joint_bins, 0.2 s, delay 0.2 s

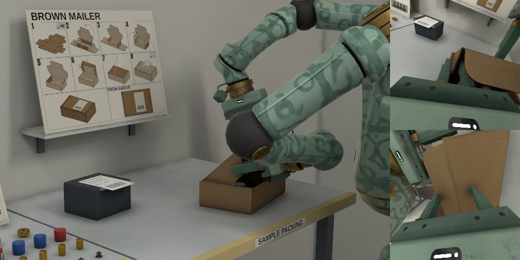R joints 105 13 -119 88 147 -85 0, 406 -46 958, -36 3 -93, 93 -7 -37, 72. L joints 59 22 -113 119 19 -128 154, 413 53 909, 95 -5 -32, -3 -100 4, 22. Torso joints 358. Base. Camera -97 1425 1280, 41 -89 -19, -91 -42 1

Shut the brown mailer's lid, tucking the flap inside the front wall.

128 128 128 128 128 128 128 167 153 158 97 149 72 195 102 52 128 128 128 128
